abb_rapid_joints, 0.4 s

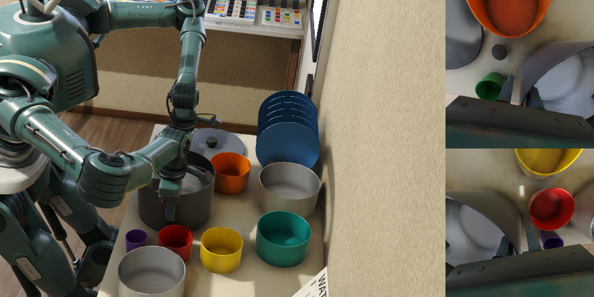R joints 88 44 -108 118 -100 71 -104, 375 -146 76, 0 5 -100, 1 -100 -5, 24. L joints 92 23 -111 110 -96 69 -93, 374 49 77, 1 -2 -100, -1 -100 2, 25. Torso joints 410. Base. Camera 518 -1336 1081, -2 83 -56, 99 8 8
T_ROB_R: MoveAbsJ [87.9,43.9,-107.9,118.3,-100.4,71.1,-104.4], vmax, fine, tool0;
T_ROB_R: g_MoveTo 24.3;
T_ROB_L: MoveAbsJ [92.0,23.2,-111.2,110.5,-96.0,69.1,-92.6], vmax, fine, tool0;
T_ROB_L: g_MoveTo 24.7;
Set_torso [410.5];
Set_base [0.0,0.0,0.0];

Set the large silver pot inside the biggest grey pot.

T_ROB_R: MoveAbsJ [88.1,44.5,-108.0,118.4,-100.5,71.5,-104.3], vmax, fine, tool0;
T_ROB_R: g_MoveTo 36.3;
T_ROB_L: MoveAbsJ [92.2,22.9,-111.5,110.1,-95.7,70.2,-92.2], vmax, fine, tool0;
T_ROB_L: g_MoveTo 35.6;
Set_base [-0.1,0.1,0.0];
